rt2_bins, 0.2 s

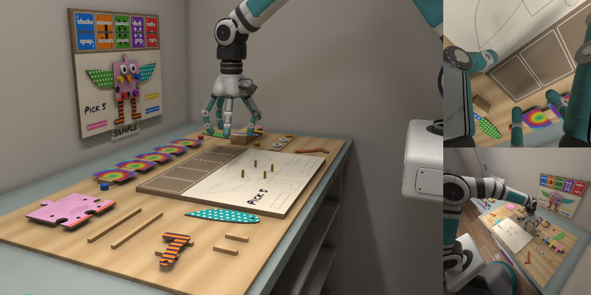R 602 -91 91, 0 0 -100, 100 0 0, 91, tips 0 -54 147, 113 -37 129, 32 43 147, -32 43 147, -113 -37 129. Base. Camera 171 903 336, 40 -88 -27, -91 -42 0

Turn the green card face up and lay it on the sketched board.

0 130 127 118 128 128 128 107 128 128 128 128 128 128 128 128 128 128 128 128 128 128 128 128 128 128
